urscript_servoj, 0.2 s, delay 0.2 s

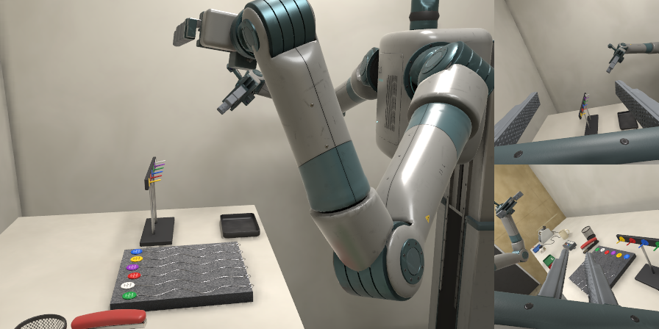R joints 14 69 -4 117 -47 52 -12, 527 -281 371, 33 92 -21, 64 -38 -66, 28. L joints 39 42 21 113 -63 87 -29, 511 310 539, 32 -94 -7, -94 -31 -18, 128. Torso joints 757. Camera 469 1130 529, 0 -97 -23, -100 1 -2
servoj([0.2382, 1.2063, -0.0618, 2.0364, -0.8189, 0.9085, -0.2116]) # right
rq_move(200) # right
servoj([0.6771, 0.7366, 0.3740, 1.9765, -1.0943, 1.5103, -0.5073]) # left
rq_move(0) # left
set_torso([0.757])

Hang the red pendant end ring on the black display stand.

servoj([-0.0549, 1.1707, -0.1300, 2.2678, -0.9301, 0.4607, -0.0308]) # right
servoj([0.6773, 0.7363, 0.3732, 1.9759, -1.0953, 1.5101, -0.5077]) # left
